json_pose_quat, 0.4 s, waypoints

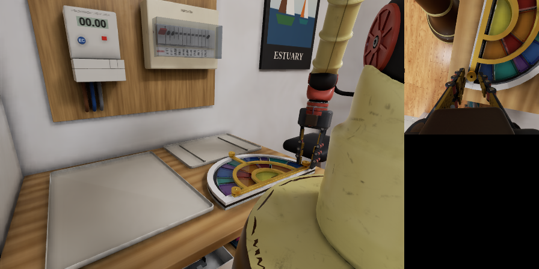R 210 -517 56, 1 10 -99, 100 -9 0, 34. Base. Camera 92 251 361, 57 -76 -30, -80 -60 0
{"arm": {"position": [0.210, -0.517, 0.056], "rotation": [0.034, -0.738, -0.673, -0.039], "gripper": 0.034}, "base": [0.000, 0.000, 0.000]}

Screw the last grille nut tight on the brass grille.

{"arm": {"position": [0.210, -0.515, 0.056], "rotation": [0.003, -0.739, -0.674, 0.002]}}
